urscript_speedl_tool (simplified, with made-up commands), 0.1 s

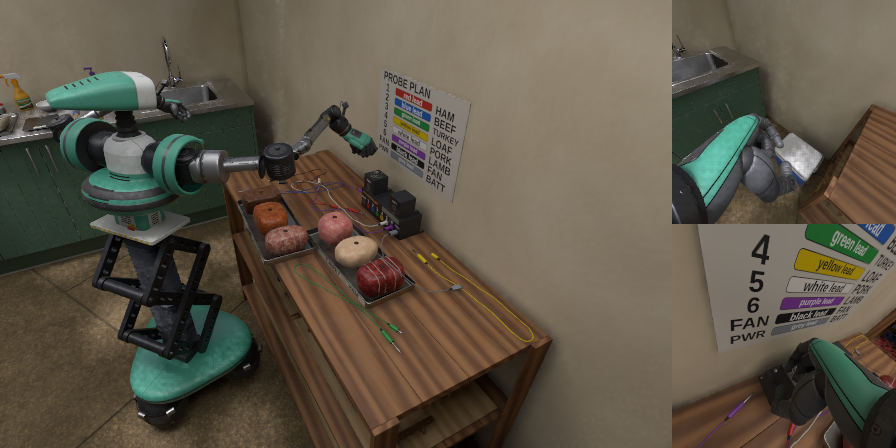R 111 692 1463, 16 95 27, 92 -5 -38, 11, tips 17 29 107, 17 66 108, 6 43 74, -10 40 66, -22 40 59. L -681 663 1778, 59 81 -7, -6 -4 -100, 11, tips 17 -28 106, 17 -66 108, 6 -44 74, -10 -40 66, -21 -39 60. Base. Camera 905, 0 57 82, 100 0 0

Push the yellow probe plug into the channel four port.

right: speedl(in_tool([0.000, -0.004, 0.002, 0.00, 0.00, 0.00]), a=5)
right: rq_move(227)
right: set_thumb([0.000, 0.000, 0.000])
right: set_index([0.000, 0.000, 0.000])
right: set_middle([0.000, 0.000, 0.000])
right: set_ring([0.000, 0.000, 0.000])
right: set_little([0.000, 0.000, 0.000])
left: speedl(in_tool([0.000, 0.000, 0.000, 0.00, 0.00, 0.00]), a=5)
left: rq_move(225)
left: set_thumb([0.000, 0.000, 0.000])
left: set_index([0.000, 0.000, 0.000])
left: set_middle([0.000, 0.000, 0.000])
left: set_ring([0.000, 0.000, 0.000])
left: set_little([0.000, 0.000, 0.000])
set_base([-0.053, -0.053, 0.03])
